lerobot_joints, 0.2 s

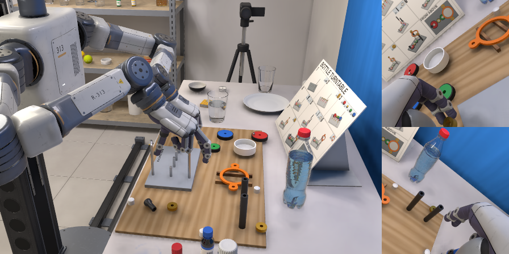R joints 82 65 -77 128 58 -81 66, 500 -240 212, 0 0 -100, 100 -4 0, 96, tips 15 -12 123, 24 105 124, 6 106 125, -10 40 66, -22 39 60. L joints 64 41 -87 127 29 -91 89, 462 110 72, 0 0 -100, -100 -8 0, 9, tips 15 -34 124, 25 -58 125, 6 -59 125, -10 -40 59, -21 -40 53. Torso joints 646. Camera 632 -1004 689, -13 88 -46, 99 14 0
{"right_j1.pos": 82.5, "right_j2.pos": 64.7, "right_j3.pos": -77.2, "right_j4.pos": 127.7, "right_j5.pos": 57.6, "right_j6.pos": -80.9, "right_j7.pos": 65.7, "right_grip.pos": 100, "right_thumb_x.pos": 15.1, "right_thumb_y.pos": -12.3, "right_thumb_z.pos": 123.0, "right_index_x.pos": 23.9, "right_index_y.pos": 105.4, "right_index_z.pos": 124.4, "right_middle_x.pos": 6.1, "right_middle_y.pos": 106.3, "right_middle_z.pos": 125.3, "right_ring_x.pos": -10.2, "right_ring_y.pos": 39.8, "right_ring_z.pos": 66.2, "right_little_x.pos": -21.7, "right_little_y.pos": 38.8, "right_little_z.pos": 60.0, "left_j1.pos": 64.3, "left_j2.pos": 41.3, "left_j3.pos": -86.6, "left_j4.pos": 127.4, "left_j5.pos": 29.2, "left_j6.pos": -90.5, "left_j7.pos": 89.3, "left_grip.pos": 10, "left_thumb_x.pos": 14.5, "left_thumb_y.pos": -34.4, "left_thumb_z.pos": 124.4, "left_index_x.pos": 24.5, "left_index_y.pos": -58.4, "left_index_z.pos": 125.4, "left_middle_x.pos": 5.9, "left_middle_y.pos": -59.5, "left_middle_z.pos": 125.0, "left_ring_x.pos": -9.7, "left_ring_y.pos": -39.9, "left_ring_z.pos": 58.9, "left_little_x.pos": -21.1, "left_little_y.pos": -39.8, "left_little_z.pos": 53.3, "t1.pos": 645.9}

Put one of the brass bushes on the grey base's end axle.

{"right_j1.pos": 82.5, "right_j2.pos": 64.7, "right_j3.pos": -77.2, "right_j4.pos": 127.7, "right_j5.pos": 57.6, "right_j6.pos": -80.8, "right_j7.pos": 65.7, "right_grip.pos": 100, "right_thumb_x.pos": 14.9, "right_thumb_y.pos": -12.0, "right_thumb_z.pos": 123.1, "right_index_x.pos": 23.1, "right_index_y.pos": 105.7, "right_index_z.pos": 124.2, "right_middle_x.pos": 6.0, "right_middle_y.pos": 106.3, "right_middle_z.pos": 125.3, "right_ring_x.pos": -10.2, "right_ring_y.pos": 40.1, "right_ring_z.pos": 65.7, "right_little_x.pos": -21.6, "right_little_y.pos": 39.1, "right_little_z.pos": 60.1, "left_j1.pos": 65.0, "left_j2.pos": 38.9, "left_j3.pos": -87.0, "left_j4.pos": 129.6, "left_j5.pos": 29.8, "left_j6.pos": -89.9, "left_j7.pos": 85.7, "left_grip.pos": 0, "left_thumb_x.pos": 15.7, "left_thumb_y.pos": -42.3, "left_thumb_z.pos": 122.3, "left_index_x.pos": 23.4, "left_index_y.pos": -53.8, "left_index_z.pos": 123.8, "left_middle_x.pos": 5.9, "left_middle_y.pos": -56.1, "left_middle_z.pos": 123.5, "left_ring_x.pos": -9.8, "left_ring_y.pos": -41.0, "left_ring_z.pos": 57.6, "left_little_x.pos": -20.8, "left_little_y.pos": -40.0, "left_little_z.pos": 51.9, "t1.pos": 646.0}
